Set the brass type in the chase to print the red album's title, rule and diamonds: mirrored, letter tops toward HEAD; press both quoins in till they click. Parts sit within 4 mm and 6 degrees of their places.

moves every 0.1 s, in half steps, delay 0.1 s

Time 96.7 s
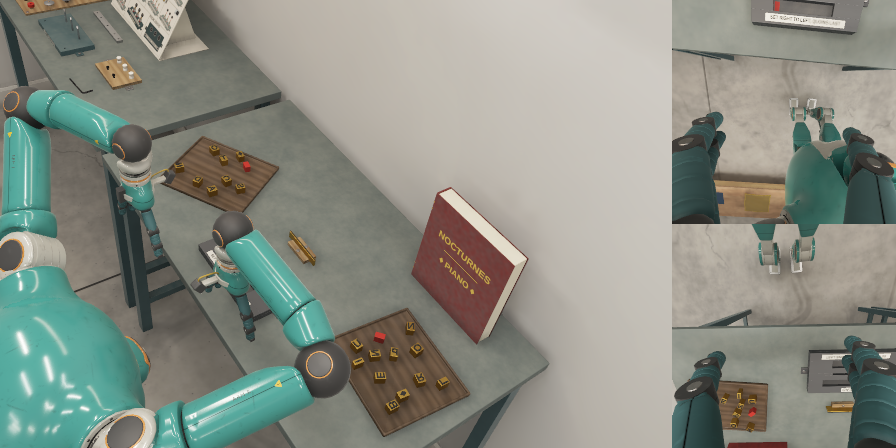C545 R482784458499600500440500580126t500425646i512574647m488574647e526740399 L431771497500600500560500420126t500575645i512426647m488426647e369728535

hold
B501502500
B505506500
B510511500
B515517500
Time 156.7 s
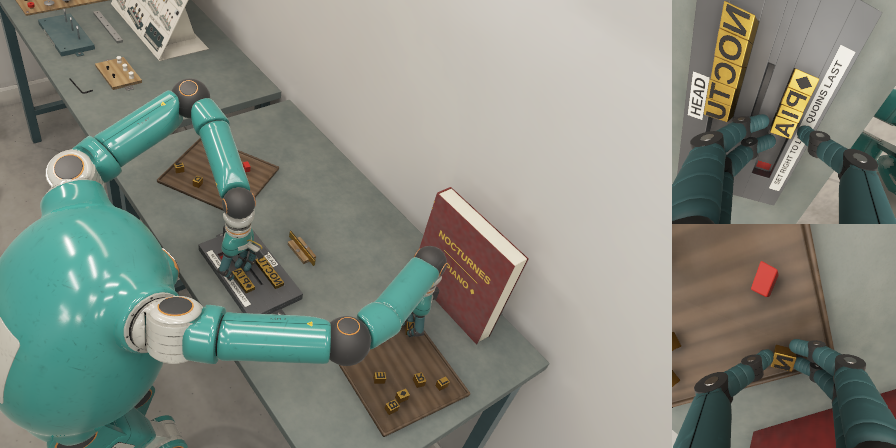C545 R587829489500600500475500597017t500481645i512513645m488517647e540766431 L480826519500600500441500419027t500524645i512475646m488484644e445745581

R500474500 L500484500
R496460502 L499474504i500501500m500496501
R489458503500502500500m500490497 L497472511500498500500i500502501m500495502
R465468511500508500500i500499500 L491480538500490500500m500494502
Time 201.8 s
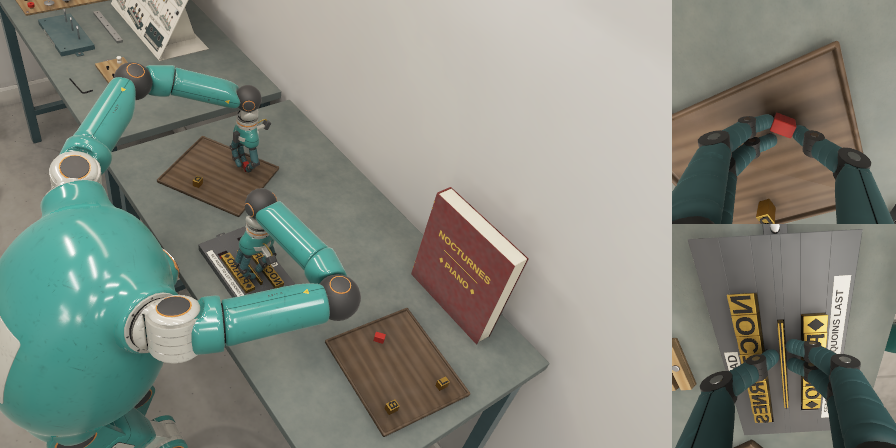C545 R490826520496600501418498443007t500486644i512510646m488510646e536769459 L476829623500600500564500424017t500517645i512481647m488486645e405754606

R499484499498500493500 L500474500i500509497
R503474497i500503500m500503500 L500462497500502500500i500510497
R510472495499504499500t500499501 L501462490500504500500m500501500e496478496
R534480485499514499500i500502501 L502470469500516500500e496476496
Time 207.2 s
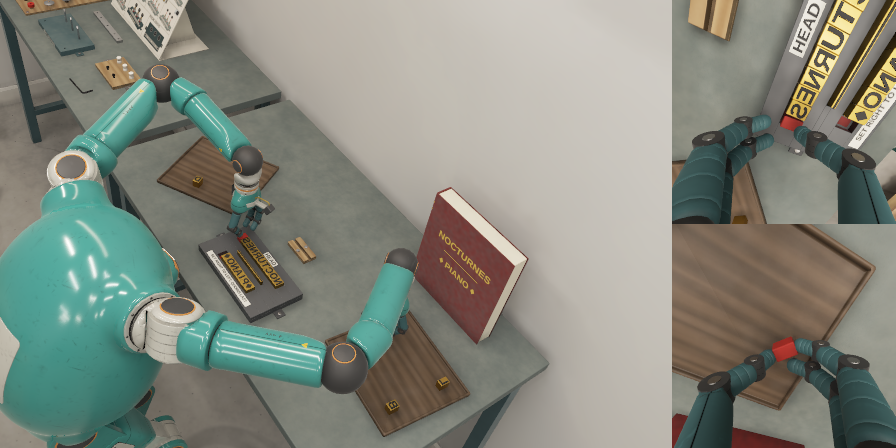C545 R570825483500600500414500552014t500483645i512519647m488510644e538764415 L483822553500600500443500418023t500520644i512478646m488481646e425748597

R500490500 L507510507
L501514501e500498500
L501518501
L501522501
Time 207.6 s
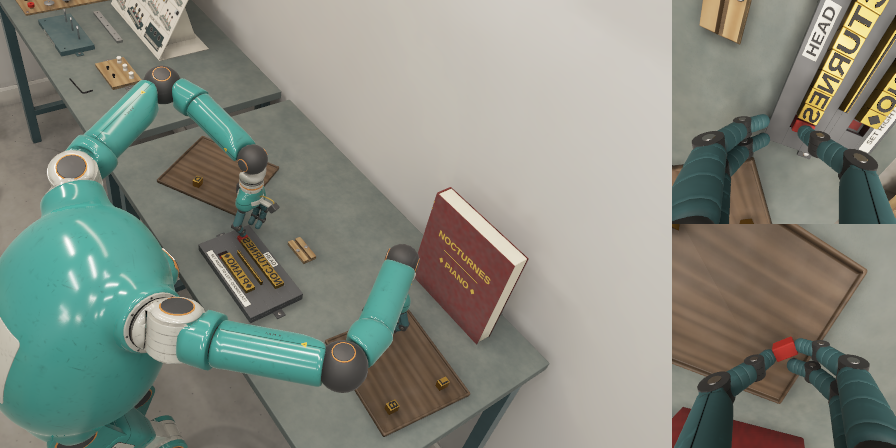C545 R570822483500600500414500552014t500483645i512519647m488510644e538763415 L485823554500600500443500418030t500524645i512476647m488477647e425748597

L501526501
L500526503t500502502
hold
hold
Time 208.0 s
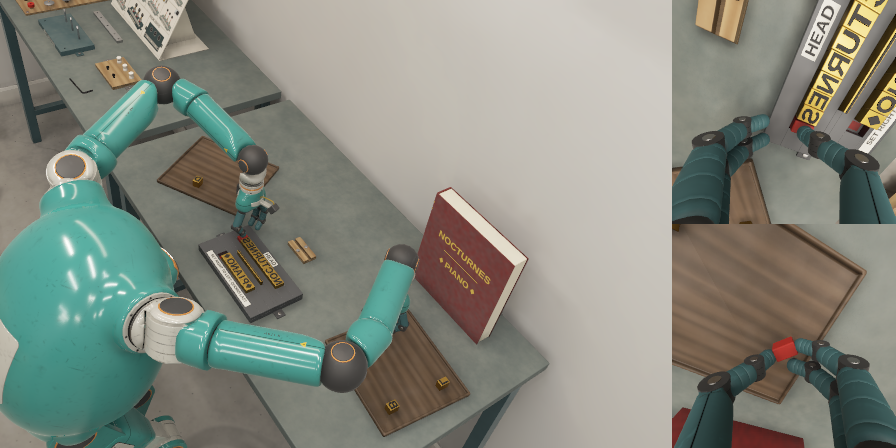C545 R570822482500600500414500552014t500483645i512519647m488510644e538763415 L485824554499600499442498418029t500523644i512476647m488477647e425748597

L502524504t500504503
hold
R504500504
Lt500504503
R504500501 Lt500505503
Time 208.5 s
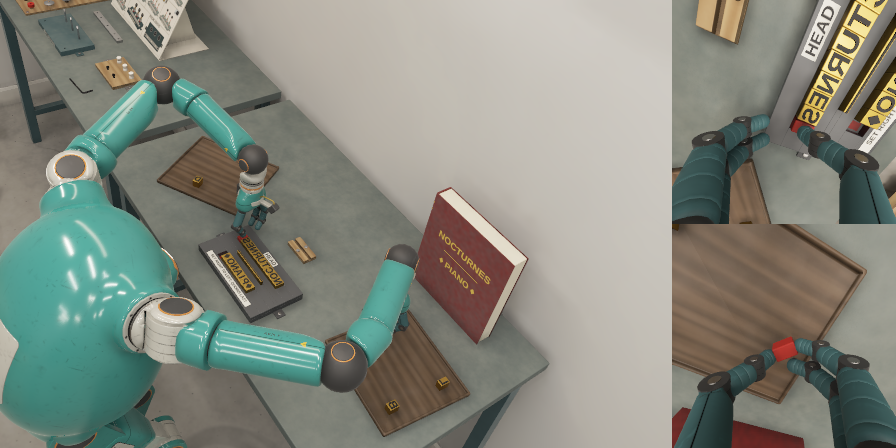C545 R570822483500600500414500552014t500483645i512519647m488510644e538763415 L485824554499600498442498418030t500523644i512476647m488477647e425748597

Lt500505504
hold
R503500503 L501524501
L501516501t500505503
L501506501t500506503
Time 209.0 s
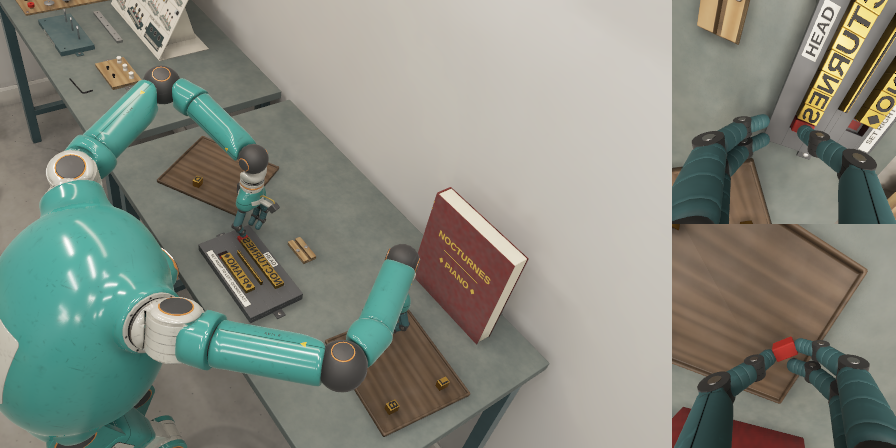C545 R570822483500600500414500552014t500483645i512519647m488510644e538763416 L485823554499600498442498418030t500524646i512476647m488477647e425748597

L500494500
R500498500 L499482499
R490498505501498501500 L494480503t500501499
R475500512501496501500 L489488509t500497498
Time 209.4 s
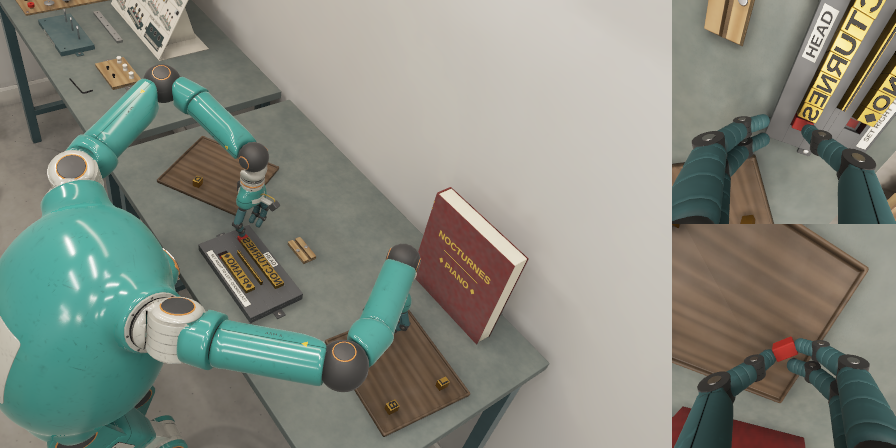C545 R570822483500600500414500552014t500483645i512519647m488510644e538763416 L485821555499600500443499418035t500529648i512476647m488477647e425747597

R446500528500488500500e502496507 L476490519t500496497
R418500546500480500500e503492517 L465486531
R397498557500476500500 L454484539
R388498560500474500500 L449482542
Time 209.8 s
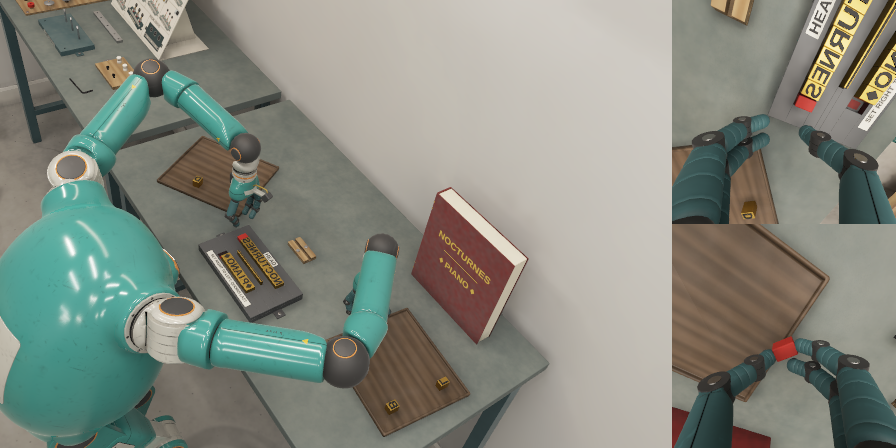C545 R556822491500600500409500542014t500483645i512519647m488510644e538762417 L479818560500600500443500418031t500525645i512476647m488477647e419746599

R386498563500472500500t500505499i500489496 L449482542e433488516
R386500563500472500500 L450484541e434486512
R384498561500474500500 L449484542
R383498563499474501500 L449482542
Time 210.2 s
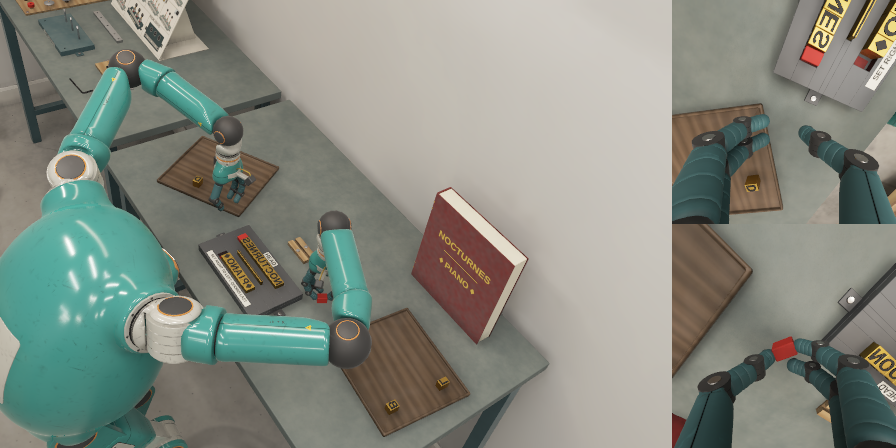C545 R530821504501600500402501522015t500482645i512518646m488510644e540763428 L468814569500600500443500418031t500525645i512476647m488477647e404743603

R384500564500474503500 L450482544
R386498563501472501500t500507498i500490497e487504601 L450482544
R383498563500472500500e480496605 L449482542
R383498563500474500500e471498610 L449482542
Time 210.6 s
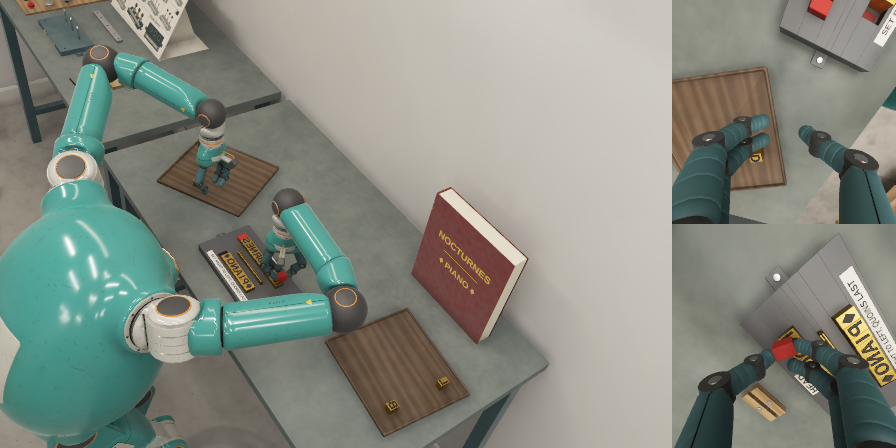C545 R505821518500600500400500501015t500482645i512518646m488510644e539764448 L456810579500600500443500418031t500525645i512476647m488477647e388743604

R386498563501474501500e461502609 L450482544
R389498563501474501500e452500603 L452482542
R401498555500476500500 L457484537
R418498543500480500500 L464488529
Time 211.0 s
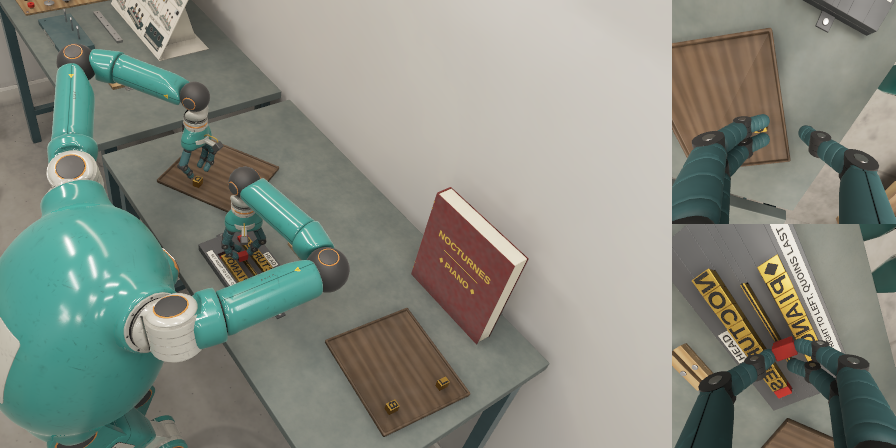C545 R479820532500600500402501481014t500483645i512518647m488510644e530764473 L445805589500600500443500418031t500525645i512476647m488477647e373743603

R447502527500488503500 L476494519
R472500515501494501500 L488496510
R489502506 L497500503
L500502500
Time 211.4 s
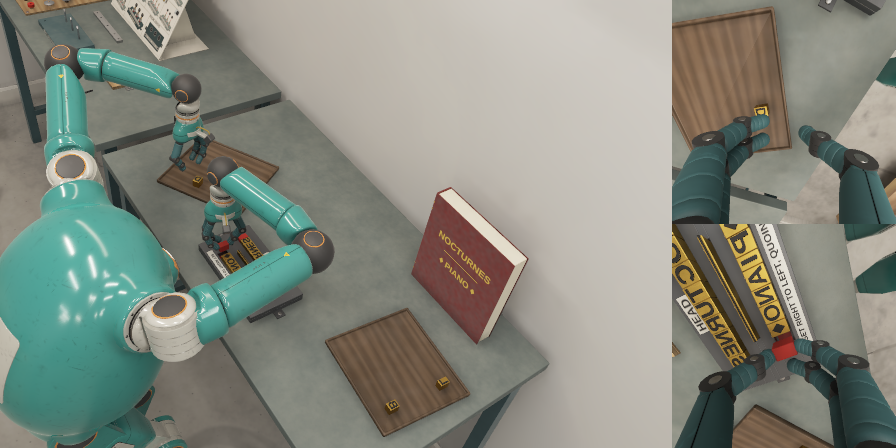C545 R469820537500600500404500473014t500483645i512518647m488510644e522764484 L441804592500600500443500418031t500525645i512476647m488477647e366744601

hold
R503502500 L500502500
hold
hold
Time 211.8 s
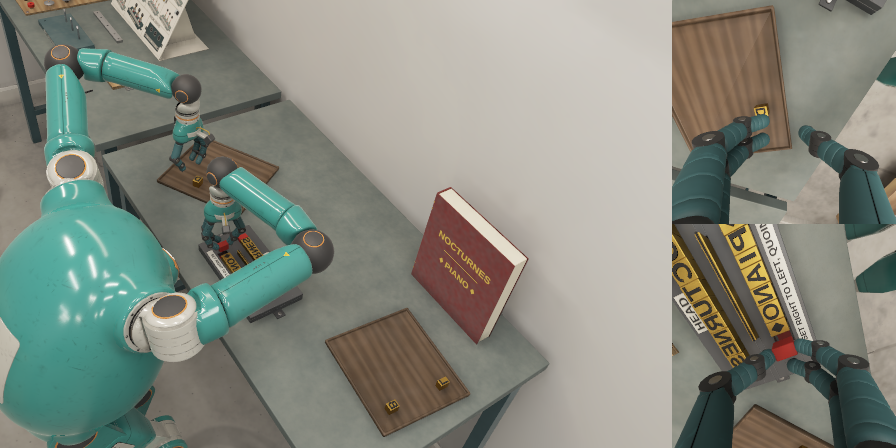C545 R469821537500600500404500473014t500483645i512518647m488510644e522764485 L441804592500600500443500418031t500525645i512476647m488477647e366744601

hold
hold
R499500499
R497500497
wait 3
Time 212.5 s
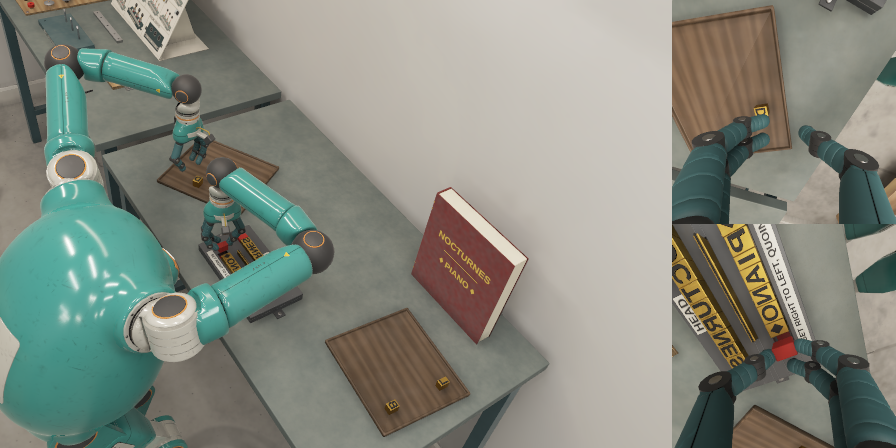C545 R469821537500600501404500473014t500483645i512518647m488510644e522764485 L441805592500600500443500418031t500525645i512476647m488477647e366744601

R500508500
R501516499
R504514496
R505508494
R504508496
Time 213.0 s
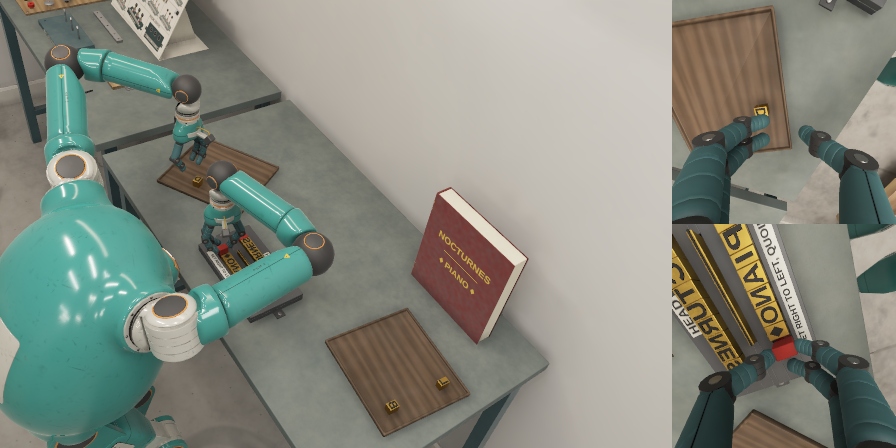C545 R469823537500600501404500473014t500483645i512518647m488510644e523766484 L441805592500600500443500418031t500525645i512476647m488477647e366744601

R500510497
R499512499
R500514500
hold
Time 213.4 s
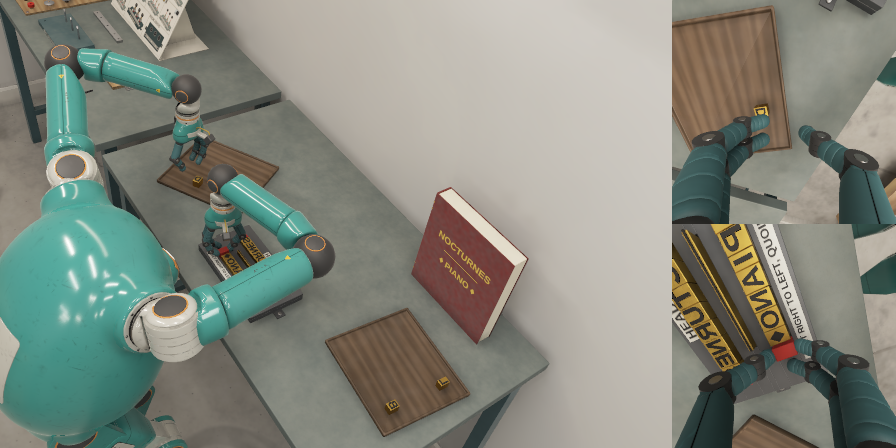C545 R469825536500600501404500473014t500483645i512518647m488510644e523767484 L441805592500600500443500418031t500525645i512476647m488477647e366744601

hold
hold
Rt500505498i500492498
Rt500502499i500497499
Rt500499500i500501500m500501500
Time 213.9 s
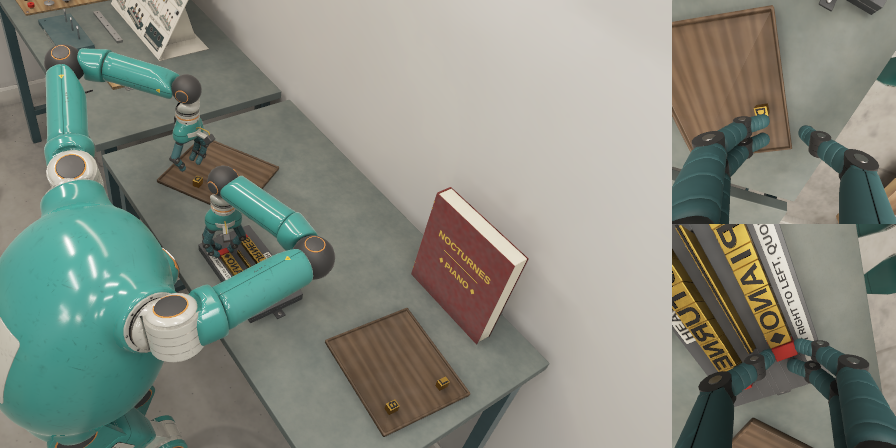C545 R469826536500600501404500473015t500483645i512518647m488510644e523768484 L441805592500600500443500418031t500525645i512476647m488477647e366744601

Rt500498500i500502500m500502500
R500500500t500497500i500503500m500504500
Rt500496500i500504500m500505500
Rt500495500i500504500m500509502
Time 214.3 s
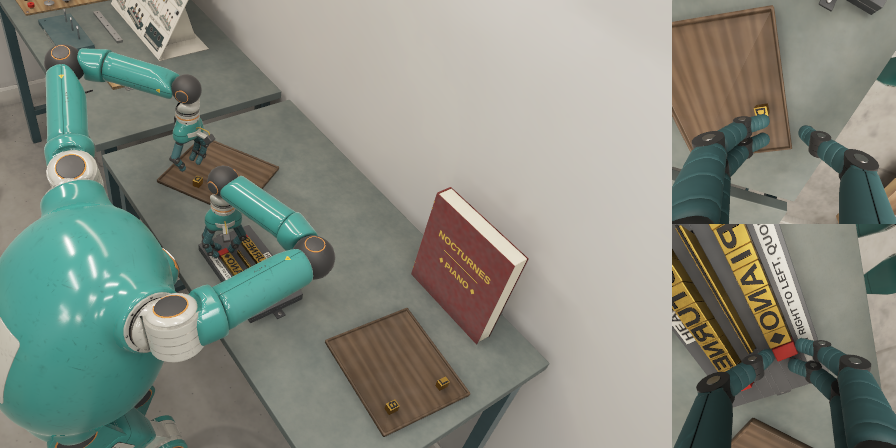C545 R469826536500600500404500473019t500480646i512521647m488512644e523768484 L441805592500600500443500418031t500525645i512476647m488477647e366744601

Ri500502500m500509502
hold
Rm500504501
R500498500
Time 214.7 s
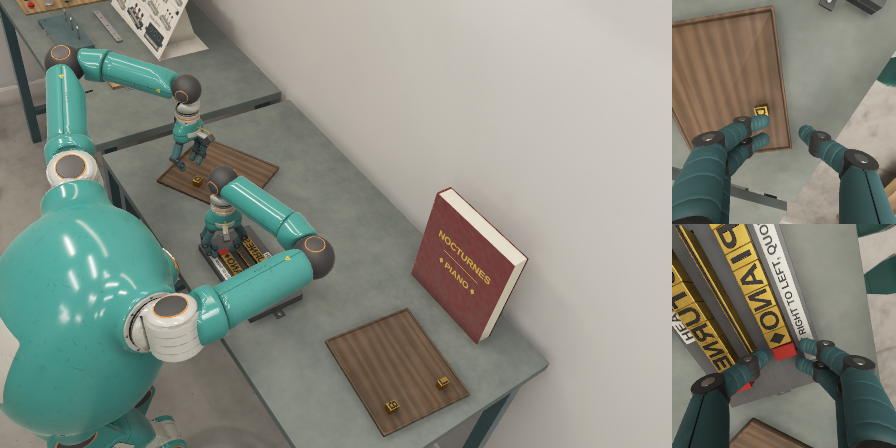C545 R469826536500600501404500473029t500476646i512524647m488521646e523768484 L441805592500600500443500418031t500525645i512476647m488477647e366744601

R499490499
R496482499m500501500
R489482495
R480488489
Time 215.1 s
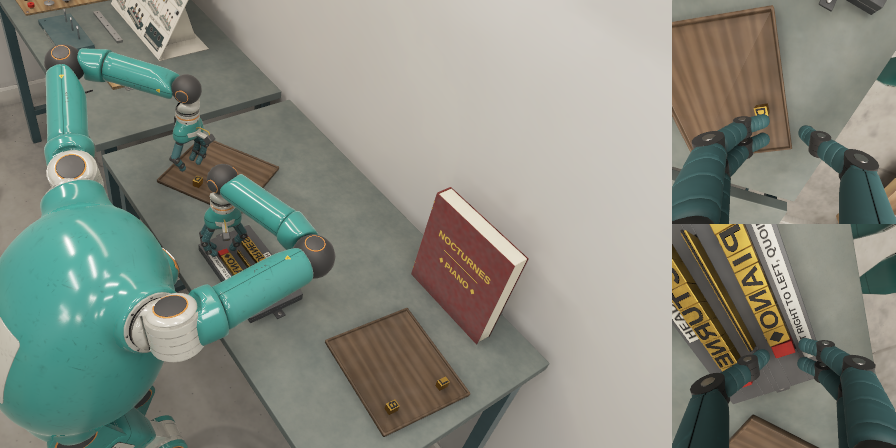C545 R469824536500600501404500473030t500475646i512524647m488522646e523767484 L441805592500600500443500418031t500525645i512476647m488477647e366744601

R477496486
R478502488
R486508492
R494512497
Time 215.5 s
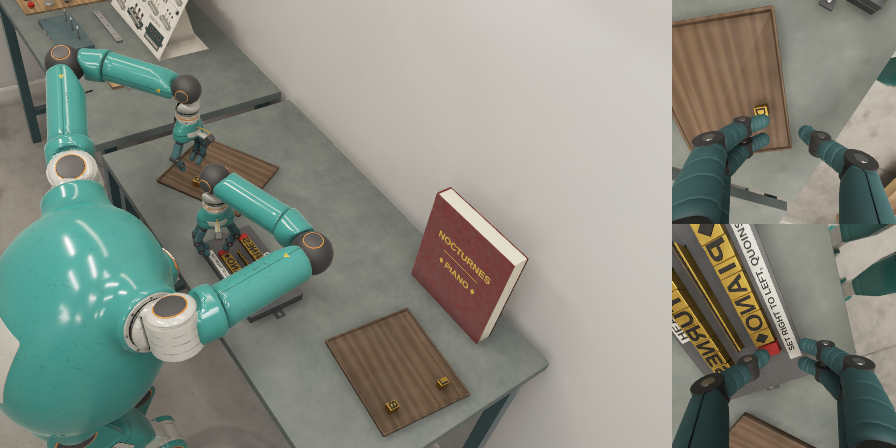C545 R464823533500600501404500473031t500475646i512524647m488523646e522766485 L441805592500600500443500418031t500525645i512476647m488477647e366744601

R499516499
R500516500
R499520499
R499522499
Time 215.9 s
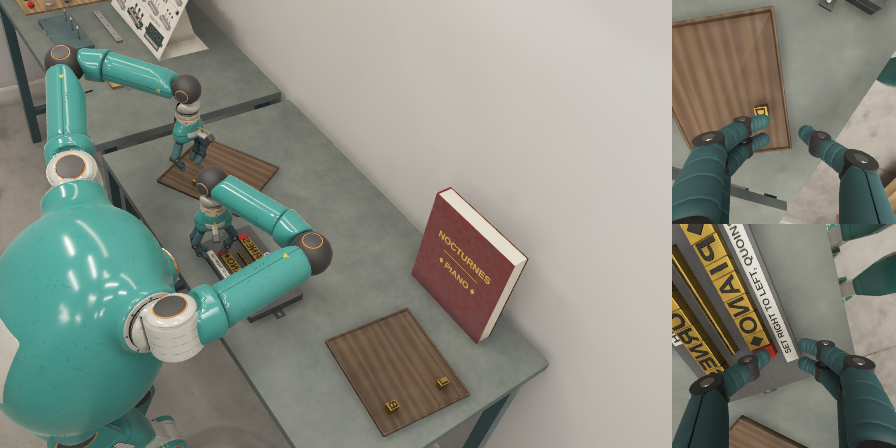C545 R464824533501600501404501473030t500476645i512524647m488523646e521767485 L441804592500600500443500418031t500525645i512476647m488477647e366744601

hold
R499520499 L501500501
Rt500498502
hold
R499518499t500492502i500505499m500505500 Lt500504500i500496500m500495500
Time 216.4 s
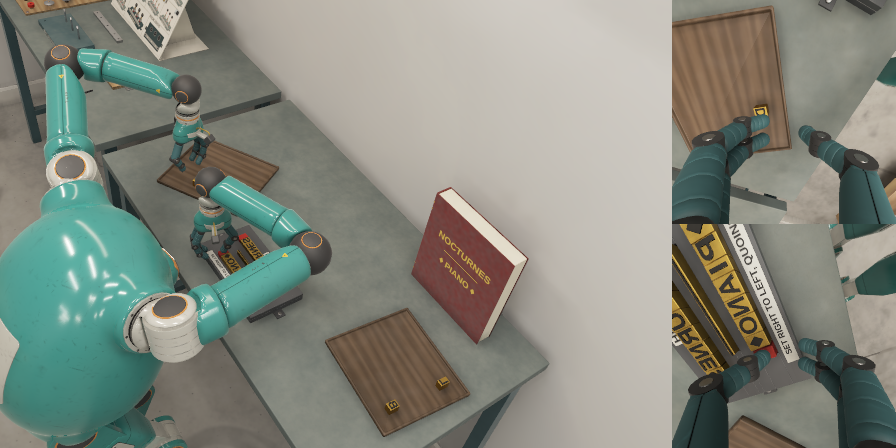C545 R464825533502600502404502473030t500477644i512524647m488523646e521767486 L441805592500600500443500418031t500525645i512476647m488477647e367744601

R499510499t500481502i500513499m500514500 Lt500513500i500487500m500487500
R499498499t500477502i500514500m500514500 Lt500514500i500486500m500486500
R503484500t500477502i500510500e503488497
R506474500t500482500e505480494
